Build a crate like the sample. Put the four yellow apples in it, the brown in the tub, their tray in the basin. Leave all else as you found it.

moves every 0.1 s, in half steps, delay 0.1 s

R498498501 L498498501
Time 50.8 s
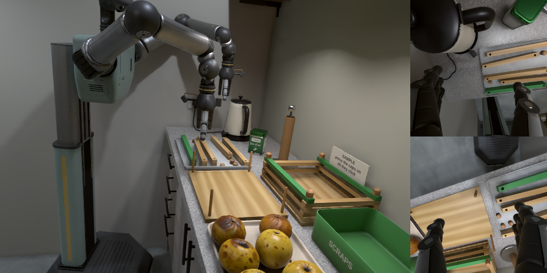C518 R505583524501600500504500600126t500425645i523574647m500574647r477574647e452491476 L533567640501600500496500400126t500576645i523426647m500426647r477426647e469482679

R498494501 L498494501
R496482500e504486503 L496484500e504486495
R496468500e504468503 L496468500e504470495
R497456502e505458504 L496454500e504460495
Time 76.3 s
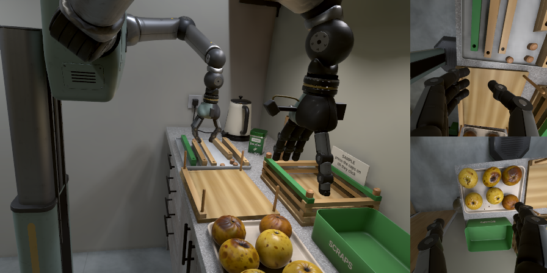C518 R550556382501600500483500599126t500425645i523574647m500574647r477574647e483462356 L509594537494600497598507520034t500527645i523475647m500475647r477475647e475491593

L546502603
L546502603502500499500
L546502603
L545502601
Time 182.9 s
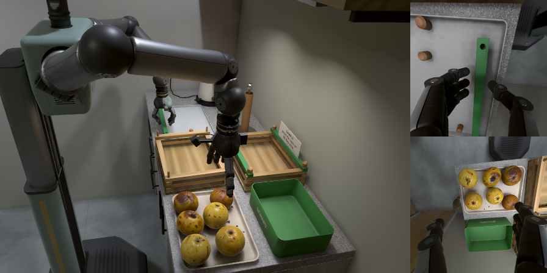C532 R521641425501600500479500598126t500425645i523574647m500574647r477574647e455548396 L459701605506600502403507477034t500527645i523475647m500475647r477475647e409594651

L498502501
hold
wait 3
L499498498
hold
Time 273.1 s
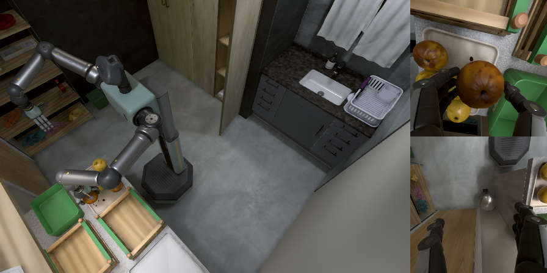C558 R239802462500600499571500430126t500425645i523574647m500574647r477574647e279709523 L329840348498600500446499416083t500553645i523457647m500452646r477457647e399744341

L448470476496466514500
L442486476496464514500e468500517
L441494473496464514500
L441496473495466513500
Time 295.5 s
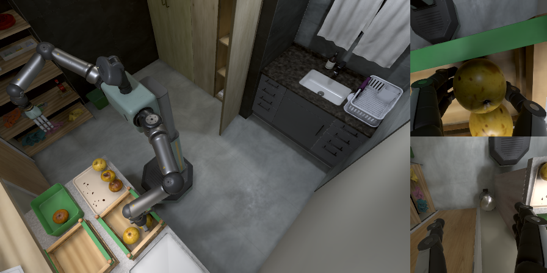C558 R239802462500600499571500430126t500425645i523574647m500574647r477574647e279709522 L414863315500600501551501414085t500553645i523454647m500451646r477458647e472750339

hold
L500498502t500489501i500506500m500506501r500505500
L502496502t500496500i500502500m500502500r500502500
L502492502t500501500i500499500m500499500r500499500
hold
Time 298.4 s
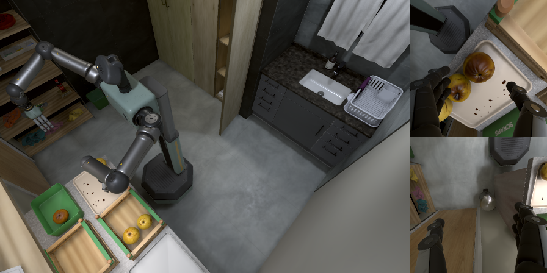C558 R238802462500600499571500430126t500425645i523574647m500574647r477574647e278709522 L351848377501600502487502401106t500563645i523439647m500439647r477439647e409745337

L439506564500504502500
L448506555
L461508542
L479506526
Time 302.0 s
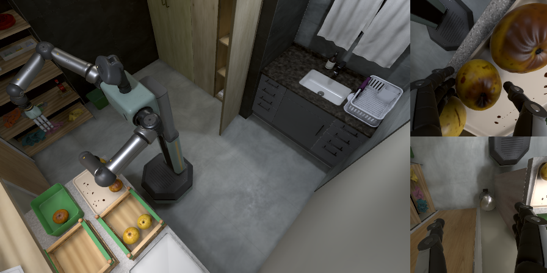C558 R238802462500600499571500430126t500425645i523574647m500574647r477574647e279709523 L338867392500600501485501401089t500556645i523448647m500450646r477447647e387759350

Lt500496500i500505500m500505500r500504500
Lt500496500i500505500m500501500r500505500
Lt500501500i500505500
L502498500i500505500r500505500
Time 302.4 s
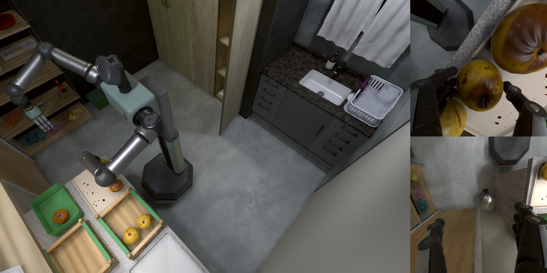C558 R238802462500600499571500430126t500425645i523574647m500574647r477574647e279709523 L338867393500600501485501401083t500553645i523453647m500453646r477451647e387759350

Li500505500r500505500
Li500505500r500505500
Li500501500r500505500
Li500499500r500505500
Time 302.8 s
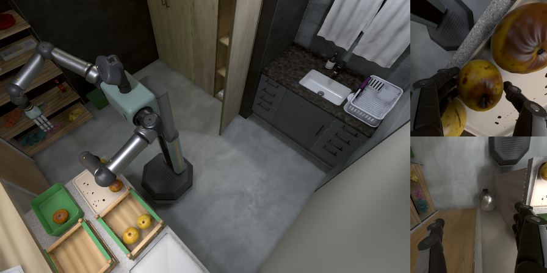C558 R238802462500600499571500430126t500425645i523574647m500574647r477574647e279709522 L338867393500600501485501401085t500555645i523457647m500452646r477456647e387759350

Lt500495500i500501500r500500499
Lt500490501i500503500m500503501r500501500
Lt500486500i500505499m500505500r500503499
Lt500485500i500507499m500507500r500507500
hold
L504494500i500508500m500507500r500508500
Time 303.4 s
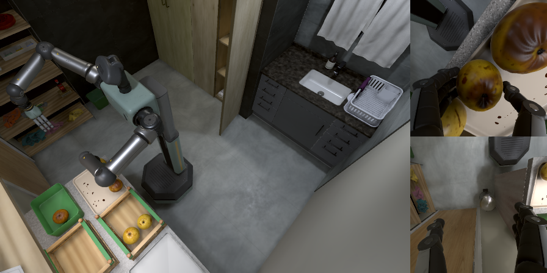C558 R238802462500600499571500430126t500425645i523574647m500574647r477574647e279709522 L338867393500600501485501401081t500551645i523458646m500453647r477457646e387759350

L504472498t500487500
L502444498
L504414496
L507392495e514432485
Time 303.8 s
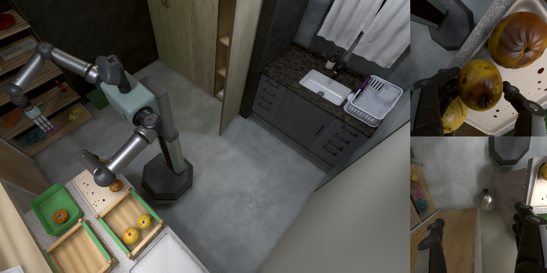C558 R238802462500600499571500430126t500425645i523574647m500574647r477574647e279709523 L338862392500600502485502401080t500551645i523458647m500453647r477458647e387756349

L507386491500498500500e515410490
L512394481500496500500e521406494
L523416456500494500500e544424483
L536440429500492500500e563430479
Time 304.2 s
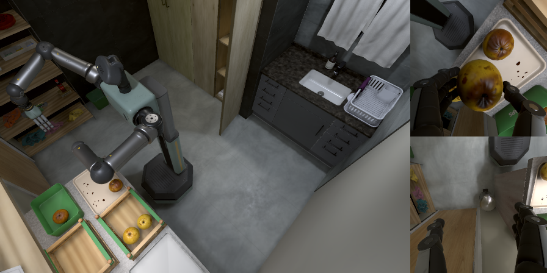C558 R238802462500600499571500430126t500425645i523574647m500574647r477574647e279709523 L340836389499600501487501401080t500551645i523458647m500453647r477458647e392738346

L546468410500490498500e571456474
L549488401500490498500e576486470
L547498401500490500500e575498472
L547500401500490500500e575500476
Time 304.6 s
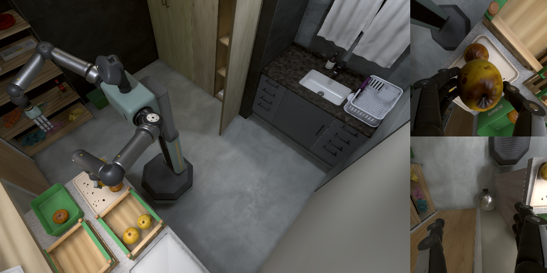C558 R239802462500600499571500430126t500425645i523574647m500574647r477574647e279709522 L349831369500600502494502400080t500551645i523458647m500453647r477458647e408729340

L547498401500492500500e575502480
L547498401500492500500e568502485
L547496399498490500500e564502489
L547498401498490500500e555504492
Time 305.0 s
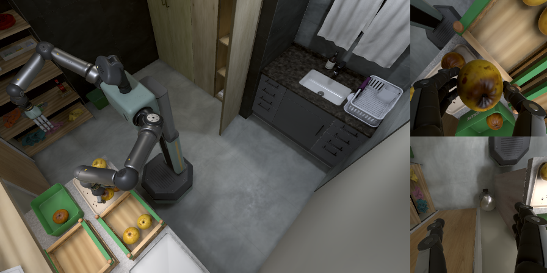C558 R238802462500600499571500430126t500425645i523574647m500574647r477574647e279709523 L357831350500600502500502400080t500551645i523458647m500453647r477458647e424729335

L547500401498490500500
L547504403498490500500
L541528416500492500500
L536558431500492500500
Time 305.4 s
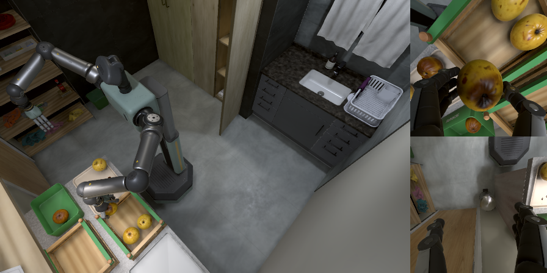C558 R239802462500600499571500430126t500425645i523574647m500574647r477574647e279709523 L368832326500600502508502400080t500551645i523458647m500454647r477458647e435731334

L520584462
L508598485
L504598498
L502584504
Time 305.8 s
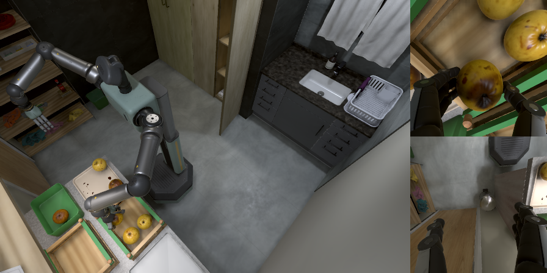C558 R239802462500600499571500430126t500425645i523574647m500574647r477574647e279709523 L373852318500600502511502401080t500551645i523458647m500454647r477458647e435740333

L502558504
L502532502
L502512502
hold
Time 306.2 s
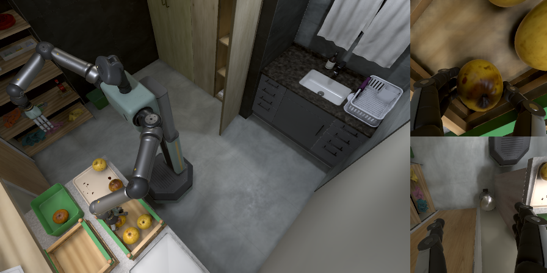C558 R239802462500600499571500430126t500425645i523574647m500574647r477574647e279709523 L372864318500600502511502401080t500551645i523458647m500454647r477458647e432748332

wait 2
Lt500490500i500506500m500505500r500506500
Lt500497500i500502500m500502500r500502500
Lt500501500i500499500m500499500r500499500
hold
Li500499500m500499500r500499500
L502494502t500501500i500499500m500499500r500499500
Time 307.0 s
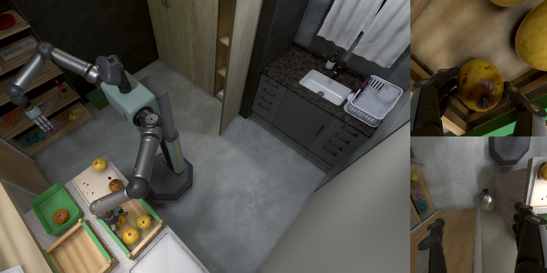C558 R239802462500600499571500430126t500425645i523574647m500574647r477574647e279709523 L372864318500600502511502401084t500553645i523457647m500452647r477457647e432749332

L502474502t500503500i500496500m500497500r500496500
L500448502t500506500i500490500m500493500r500490500
L499422508t500508500i500487500m500490500r500487500e510456501
L494410519t500510500i500486500m500488500r500486500e508450503
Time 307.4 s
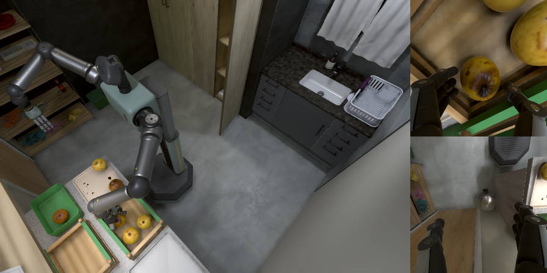C558 R239802462500600499571500430126t500425645i523574647m500574647r477574647e279709523 L372856318500600502511502401091t500557645i523452647m500448647r477451647e433746332

L477422544t500508501i500487500m500488500r500487500e494462503
L462448568t500507501i500488500m500488500r500488500e475476503
L453474583t500507500i500490499r500491499e457490503
L450496591t500507499e445502504
